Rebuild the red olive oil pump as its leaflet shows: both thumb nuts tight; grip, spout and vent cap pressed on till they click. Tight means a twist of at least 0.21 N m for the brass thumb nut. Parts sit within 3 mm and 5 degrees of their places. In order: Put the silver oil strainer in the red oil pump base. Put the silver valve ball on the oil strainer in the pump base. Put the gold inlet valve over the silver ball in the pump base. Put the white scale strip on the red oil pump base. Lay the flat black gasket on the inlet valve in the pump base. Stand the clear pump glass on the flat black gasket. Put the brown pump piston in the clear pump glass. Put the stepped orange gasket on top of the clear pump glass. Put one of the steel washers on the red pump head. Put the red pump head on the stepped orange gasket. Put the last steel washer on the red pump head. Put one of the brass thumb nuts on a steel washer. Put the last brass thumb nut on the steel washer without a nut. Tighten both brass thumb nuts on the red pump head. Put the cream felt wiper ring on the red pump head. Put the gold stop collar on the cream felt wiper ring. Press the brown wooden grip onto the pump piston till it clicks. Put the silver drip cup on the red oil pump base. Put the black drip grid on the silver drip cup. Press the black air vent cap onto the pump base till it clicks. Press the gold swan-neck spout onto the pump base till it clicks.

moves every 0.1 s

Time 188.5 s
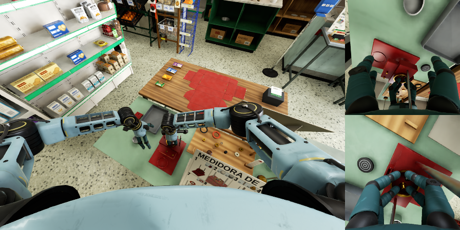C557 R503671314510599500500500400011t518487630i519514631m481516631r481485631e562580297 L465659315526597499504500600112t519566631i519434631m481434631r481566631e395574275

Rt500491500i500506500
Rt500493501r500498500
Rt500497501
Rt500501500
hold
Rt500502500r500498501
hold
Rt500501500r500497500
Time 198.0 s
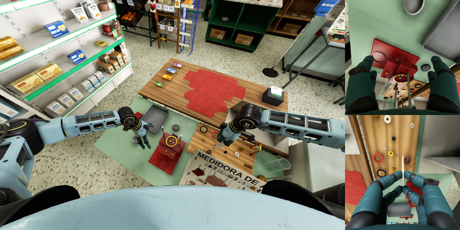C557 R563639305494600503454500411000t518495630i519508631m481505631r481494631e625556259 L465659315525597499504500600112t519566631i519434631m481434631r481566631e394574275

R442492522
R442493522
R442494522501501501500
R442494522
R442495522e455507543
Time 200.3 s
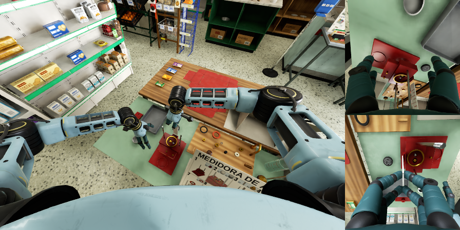C557 R503639327493600504453500412000t518495630i519508631m481505631r481494631e577566300 L465659315526597499503500600112t519566631i519434631m481434631r481566631e395574275

hold
hold
R501504495
R501509493500501501500
R501511493
R501509496
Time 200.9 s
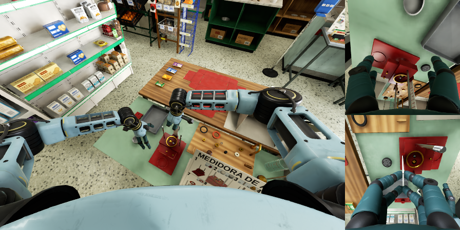C557 R504641325493600504452500412000t518495630i519508631m481505631r481494631e578567299 L465659315526597499504500600112t519566631i519434631m481434631r481566631e395574275

R501506498
hold
hold
hold
hold
hold
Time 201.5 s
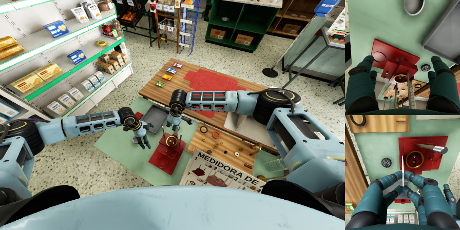C557 R504642325493600504452500412000t518495630i519508631m481505631r481494631e578568300 L465659315526597499503500600112t519566631i519434631m481434631r481566631e395574275

hold
R502500499
R501498499
R500497499
R498497499
R498497498
hold
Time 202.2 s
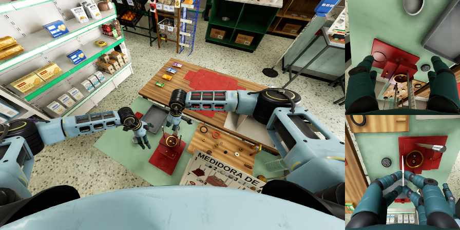C557 R503641325493600504452500412000t518495630i519508631m481505631r481494631e578567299 L465659315526597499504500600112t519566631i519434631m481434631r481566631e395574274

hold
hold
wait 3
R500501500
R501502500
R501504500
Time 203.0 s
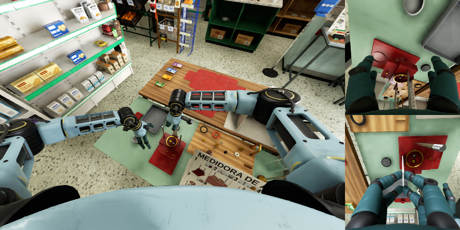C557 R503642325493600504452500412000t518495630i519508631m481505631r481494631e577568299 L465659315526597499503500600112t519566631i519434631m481434631r481566631e395574275

R501504499
R501503499
Rt500511495
hold
hold
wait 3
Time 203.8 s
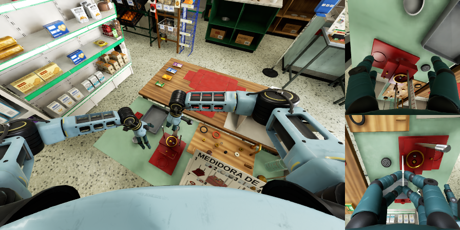C557 R503643325493600504452500412000t518495630i519508631m481505631r481494631e577568299 L465659315526597499503500600112t519566631i519434631m481434631r481566631e395574275

R500503499
R500507499
R501510499
R501510499
hold
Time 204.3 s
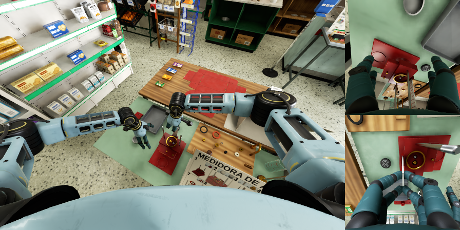C557 R503647325493600504452500412000t518495630i519508631m481505631r481494631e577570299 L465659315526597499503500600112t519566631i519434631m481434631r481566631e395574275

hold
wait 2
R501500499t500506497i500490495m500489495r500510495
Rt500499500i500499500m500499500r500499500
Rt500498500i500502500m500502500r500498500
Rt500496500i500504500m500504500r500496500
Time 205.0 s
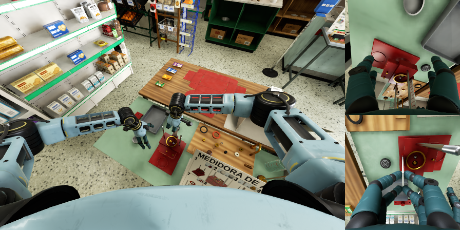C557 R503647325493600504452500412001t518492631i519510631m481507632r481492632e576570299 L465659315526597499503500600112t519566631i519434631m481434631r481566631e395574275

Rt500491500i500509500m500510500r500492500
Rt500491500i500509499
Rt500494500i500504500m500507499
Rr500497499
hold
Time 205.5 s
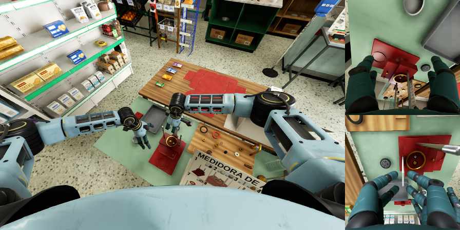C557 R503647325493600504452500412017t518484631i519517631m481516631r481485632e576570299 L465659315526597499503500600112t519566631i519434631m481434631r481566631e395574275

hold
Ri500499500
hold
hold
R501491499t500493500i500507500m500507500r500493500
R501483499500499500500t500481500i500519500m500519500r500481500
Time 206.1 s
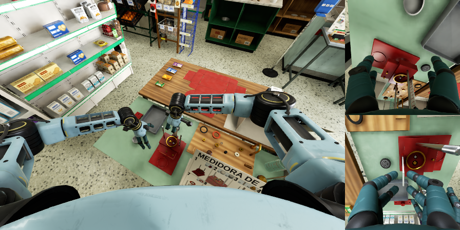C557 R503646325493600504452500412019t518482631i519517631m481517631r481483631e577570299 L465659315526597499503500600112t519566631i519434631m481434631r481566631e395574275

R503478500500497500500t500479500i500522500m500522500r500478500
R507478502500495500500m500517500
R516481505500490500500t500493500r500491500
R525485508500485499500
R534493508499481499500
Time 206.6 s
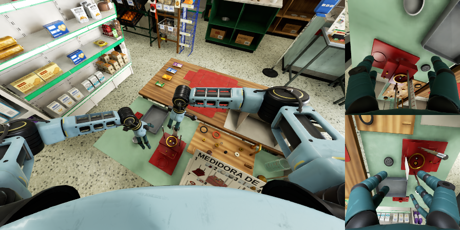C557 R508638327492600503463500407060t518462631i519538631m481538631r481462631e582565299 L465659315526597499503500600112t519566631i519434631m481434631r481566631e395574275

R539501508499479499500
R540508507500478499500
R539512506500478499500e522495491
R538516505500478498500e517499492
R537519504500478498500e516501491
